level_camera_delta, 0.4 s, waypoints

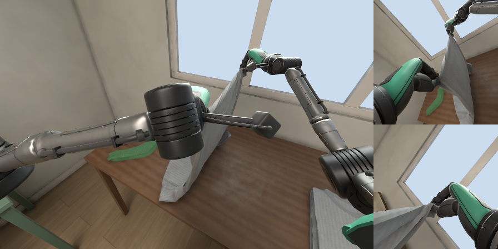R 252 227 693, -15 74 65, -16 -67 72, 0, tips 17 38 125, 21 52 126, 5 49 126, -12 47 121, -28 49 109. L 29 227 303, 6 90 43, -14 43 -89, 0, tips 15 -45 123, 22 -51 126, 4 -48 125, -13 -47 122, -28 -49 110. Base. Head -12 38. Camera 1522, 0 62 79, 100 0 0

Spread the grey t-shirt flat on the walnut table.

R499500500500500500500t505544473i497472486m500488493r500500500l500500500 L499500500t506462476i496526486m501511494r500500500l500500500 B500500500
